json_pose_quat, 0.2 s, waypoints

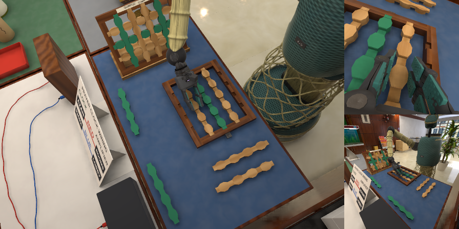R 721 -17 40, 4 77 -64, 100 -4 1, 33. Camera 978 395 1036, -13 -39 -91, -88 47 -7
{"arm": {"position": [0.721, -0.017, 0.040], "rotation": [0.292, -0.651, -0.627, -0.312], "gripper": 0.033}}

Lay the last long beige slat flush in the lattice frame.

{"arm": {"position": [0.721, -0.019, 0.040], "rotation": [0.290, -0.652, -0.628, -0.310], "gripper": 0.050}}
